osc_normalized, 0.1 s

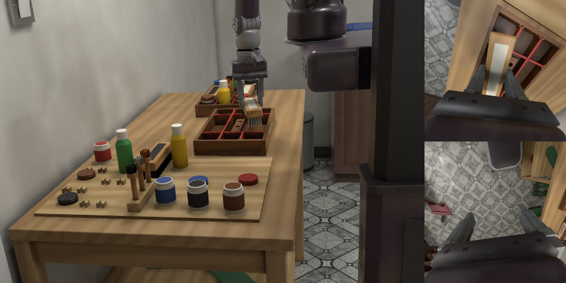R 312 -159 354, 0 0 -100, 0 100 0, 94. L 351 340 118, -1 0 -100, -14 99 0, 43. Base. Camera -994 297 480, 94 11 -33, 9 -99 -8

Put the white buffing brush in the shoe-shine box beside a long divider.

[0.000, 0.000, 0.000, 0.000, 0.000, 0.000, -1.00, 0.062, -0.021, -0.016, 0.000, 0.005, -0.102, 0.29, 0.000, 0.000, 0.000]
